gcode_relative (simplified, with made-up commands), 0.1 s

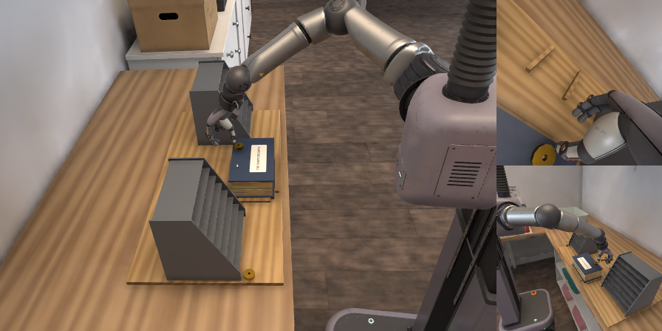R 544 -303 861, -23 2 -97, 97 -10 -23, 40, tips 13 13 105, 20 65 105, 6 66 105, -9 34 55. Base. Camera 291 633 1561, 15 -76 -64, -99 -15 -6

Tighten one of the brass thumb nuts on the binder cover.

G91 G1 X0.3 Y-1.2 Z4.3 A-0.8 B-3.5 C0.1 S40.2
M100 (thumb) -3.1 5.2 -0.3
M100 (middle) 0.0 -1.1 0.1
